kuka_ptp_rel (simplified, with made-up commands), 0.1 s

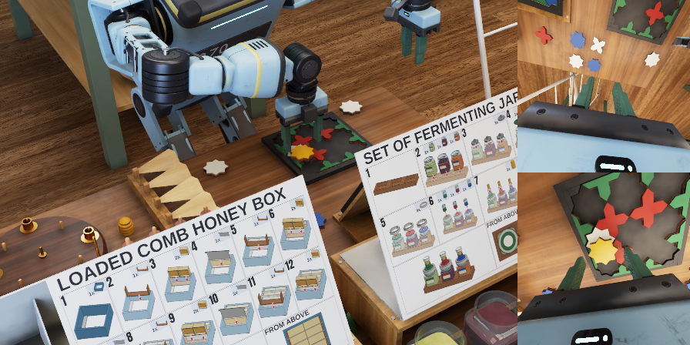R joints 132 20 -103 105 -82 78 94, 455 -46 60, 0 -1 -100, 19 98 -1, 69. L joints 138 32 -87 81 103 -105 -46, 563 193 240, 1 1 -100, -99 13 0, 34. Torso joints 359. Base. Camera 1609 -983 1132, -65 45 -62, 61 79 -6

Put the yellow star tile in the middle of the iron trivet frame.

R: PTP_REL {A1 -0.18, A2 0.16, A3 0.09, A4 -0.08, A5 -0.04, A6 -0.21, A7 -0.39}
L: PTP_REL {A1 0.00, A2 -0.05, A3 -0.01, A4 -0.05, A5 -0.01, A6 0.00, A7 -0.01}
